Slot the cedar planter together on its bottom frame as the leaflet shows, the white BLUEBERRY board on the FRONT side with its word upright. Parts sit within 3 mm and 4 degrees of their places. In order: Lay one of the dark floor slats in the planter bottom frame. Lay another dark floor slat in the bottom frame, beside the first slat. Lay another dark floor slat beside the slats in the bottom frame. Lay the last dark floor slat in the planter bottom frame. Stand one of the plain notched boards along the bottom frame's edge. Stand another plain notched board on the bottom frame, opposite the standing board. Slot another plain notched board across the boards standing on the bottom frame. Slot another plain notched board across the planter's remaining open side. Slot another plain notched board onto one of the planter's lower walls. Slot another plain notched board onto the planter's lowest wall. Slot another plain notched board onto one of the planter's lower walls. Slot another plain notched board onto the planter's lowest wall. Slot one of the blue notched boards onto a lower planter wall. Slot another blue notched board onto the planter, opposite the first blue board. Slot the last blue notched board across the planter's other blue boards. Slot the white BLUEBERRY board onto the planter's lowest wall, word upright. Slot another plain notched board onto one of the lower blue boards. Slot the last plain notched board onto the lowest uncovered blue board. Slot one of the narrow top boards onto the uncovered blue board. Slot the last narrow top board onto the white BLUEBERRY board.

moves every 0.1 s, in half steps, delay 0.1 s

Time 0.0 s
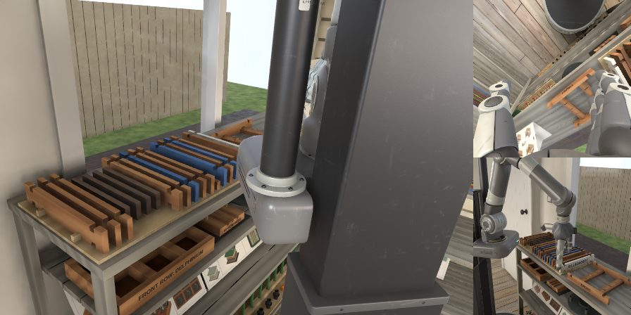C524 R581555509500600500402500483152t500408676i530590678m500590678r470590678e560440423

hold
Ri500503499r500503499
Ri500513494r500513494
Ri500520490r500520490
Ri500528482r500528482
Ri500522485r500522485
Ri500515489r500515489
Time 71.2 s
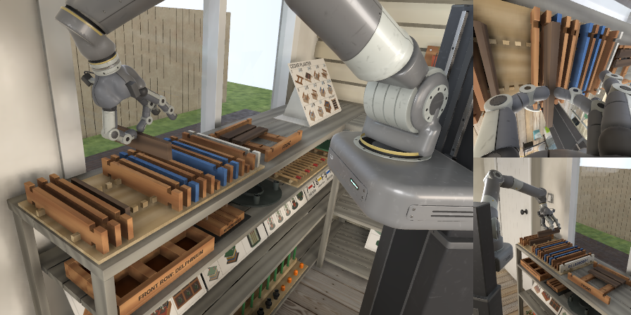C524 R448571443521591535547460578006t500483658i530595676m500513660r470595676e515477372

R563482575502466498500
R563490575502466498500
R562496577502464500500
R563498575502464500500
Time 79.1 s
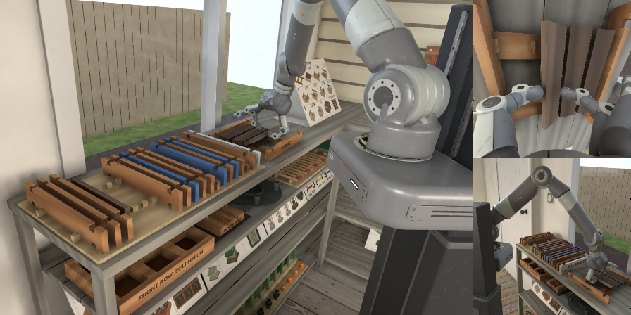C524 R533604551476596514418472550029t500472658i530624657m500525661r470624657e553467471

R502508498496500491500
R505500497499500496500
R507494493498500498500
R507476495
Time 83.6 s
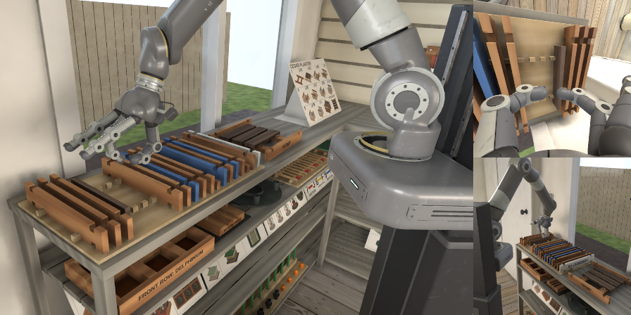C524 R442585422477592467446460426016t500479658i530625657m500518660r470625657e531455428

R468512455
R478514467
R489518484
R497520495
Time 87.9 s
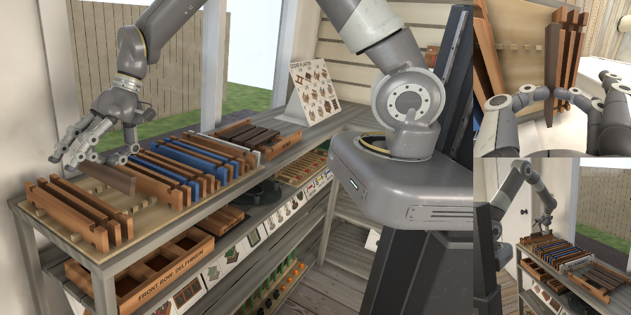C524 R434584422476591466448459425006t500483658i530595676m500513660r470595676e525460428

R571492577498514500500
R573494577498522500500
R573496575498528500500
R573498575498530500500
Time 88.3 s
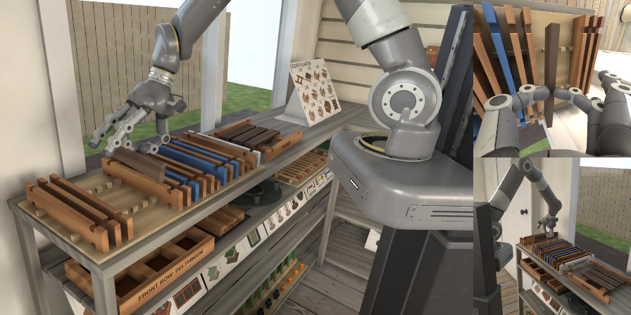C524 R449582438472591469440458432006t500483658i530594677m500513660r470595677e536453433

R573498577500532500500
R571498577500532500500
R571498575498532500500
R571500575498534500500
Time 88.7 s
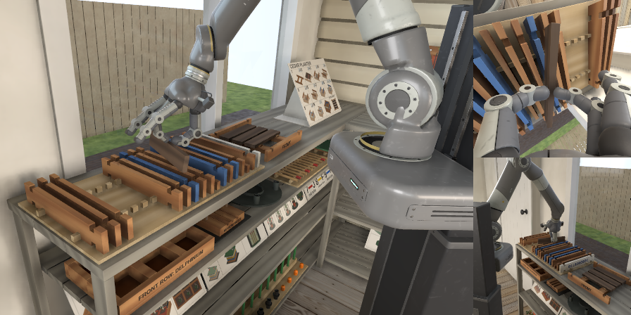C524 R465582455464590476426457449006t500483658i530594677m500513660r470595677e547448435

R571500575500534500500
R573500575500532500500
R571500575500532500500
R571502577500534500500
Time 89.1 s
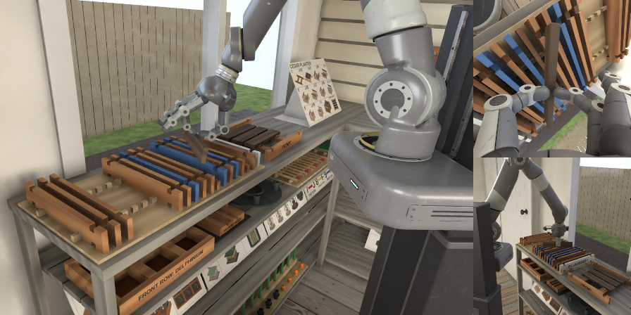C524 R481582472459590484416456470006t500483658i530594677m500513660r470595677e556445437

R571502575500532500500
R573502575500532500500
R571502575500532500500
R569502574500532500500
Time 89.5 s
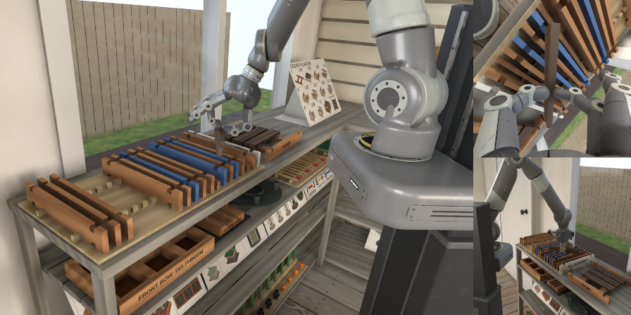C524 R497582490455589495411455493006t500483658i530594677m500513660r470595677e562444439

R571504575502534500500
R571504575502534500500
R571504575500534500500
R569504574500532500500e504506519
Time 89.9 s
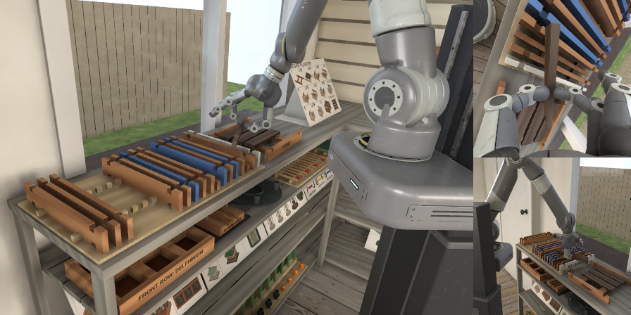C524 R513583507455589507412454515006t500483658i530594677m500513660r470595677e565445443

R569504574502532500500e502508521
R569504574502532502500
R571508575502528500500
R569508574502522500500
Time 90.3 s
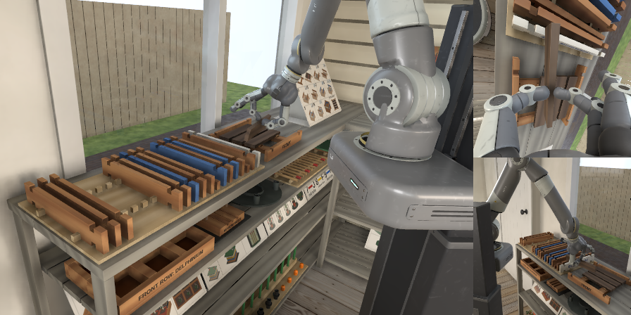C524 R528584523457589518419454537006t500483658i530594677m500513660r470595677e567447449

R560510567502514500500
R552510557502508500500
R539512542
R527516530
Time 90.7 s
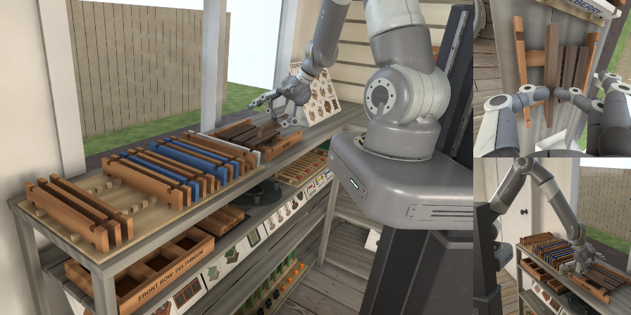C524 R542586539459588523425453546006t500483658i530594677m500513660r470595677e568451457

R513520515
R504520503500502498500
R500512498
hold
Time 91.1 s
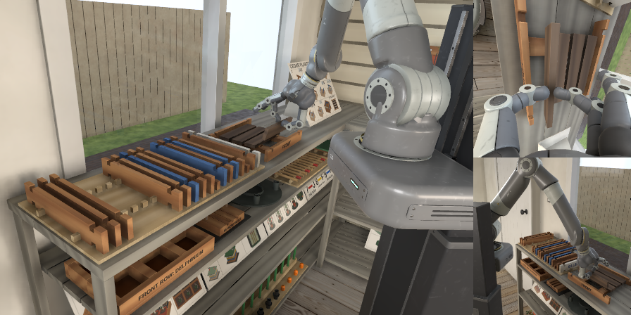C524 R546591543460588524425453546006t500483658i530594677m500513660r470595677e569454462

hold
hold
hold
R495514503503500505500
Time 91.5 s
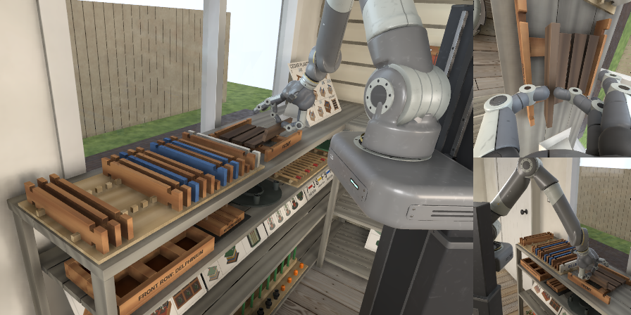C524 R546591543460588524425453547006t500483658i530594677m500513660r470595677e569454462

R491526506506500509500
R488528508506500509500
R486522508
R487516506
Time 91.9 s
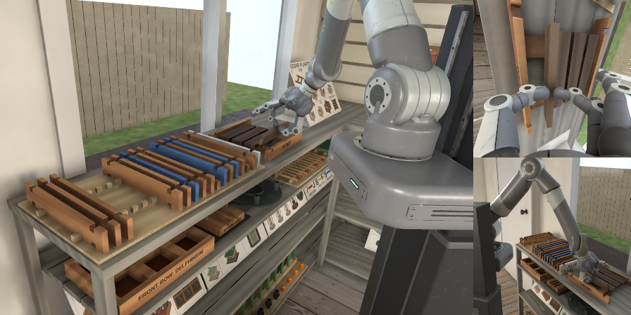C524 R544596544455585527427448545006t500483658i530594677m500513660r470595677e571457466

R489514506
R493508505
hold
hold
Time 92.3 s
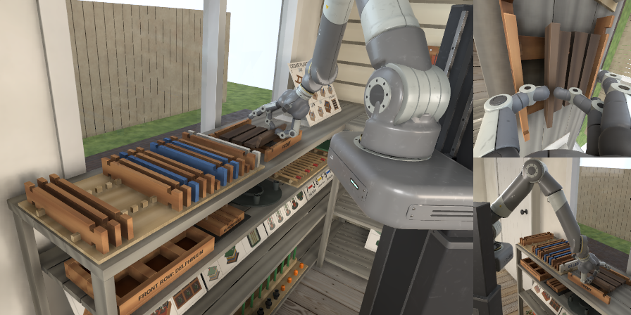C524 R542599545455585527427448545006t500483658i530594677m500513660r470595677e570459469

hold
Rt500503498m500495498
Rt500501500m500499500
Rt500498500m500502500
R502500498t500497500m500503500
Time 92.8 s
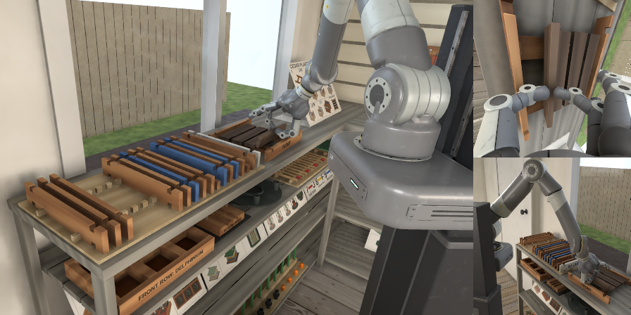C524 R542598545455585527427448545006t500483658i530594677m500513660r470595677e570459469

Rt500495500m500505500
Rt500490500i500513493m500511500r500512493
Ri500519490m500509500r500517491
Rt500494500i500523485r500520487
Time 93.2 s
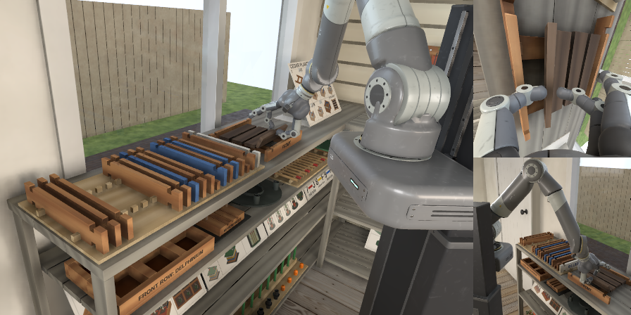C524 R542598545455585527427448545020t500477658i530600674m500520660r470600674e570459469

Rt500497500r500516489
R500500500t500497501i500510491r500513490
hold
Rr500506495
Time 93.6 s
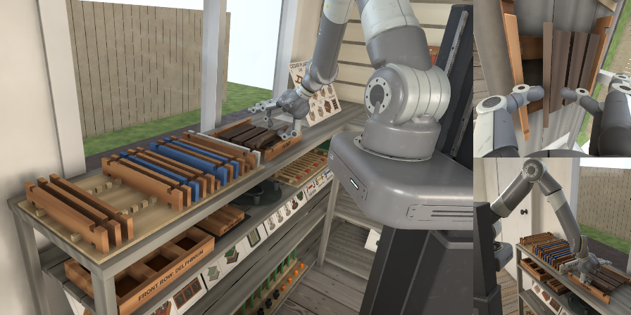C524 R542598545455585527427448545027t500473657i530616665m500524660r470620661e570459469

Ri500508493
hold
hold
Ri500503497
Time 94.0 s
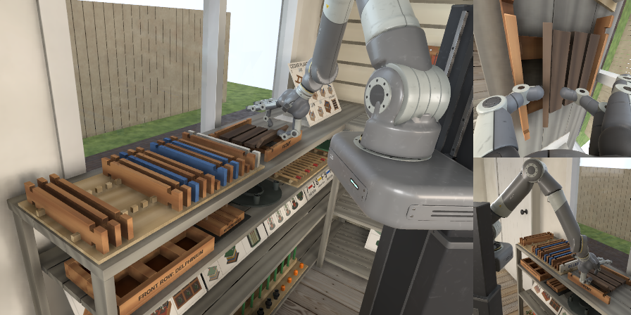C524 R542598545455585527427448545028t500473658i530620661m500524660r470624657e570459469

R502500498t500497501i500505496
Ri500503497
R500502498498498498500
R500504500495498493500i500505496
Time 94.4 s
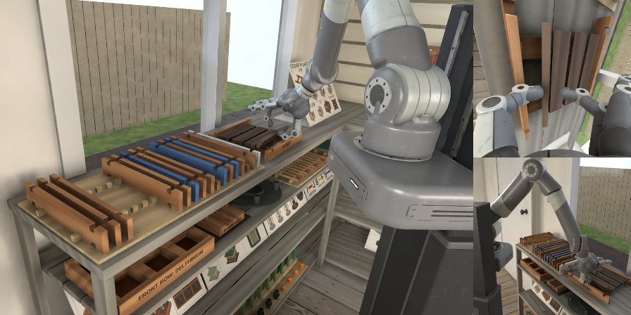C524 R542598545456586527427448545029t500472658i530621661m500524660r470624657e570459469

R500508500491500484500i500503497
R500510500486500477500
R498510500483500472500i500504496
R498512502481500470500i500505496
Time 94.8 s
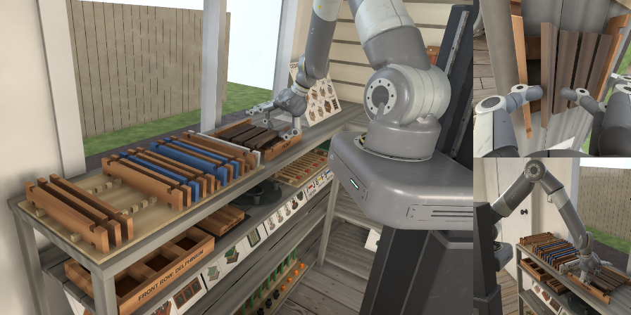C524 R543600544467593519421463548030t500471658i530620662m500524660r470624657e563460468

R498512502483500470500t500501500
R498512502483500470500i500505496
R498510500485500473500t500502500i500502498
R498508500488500477500
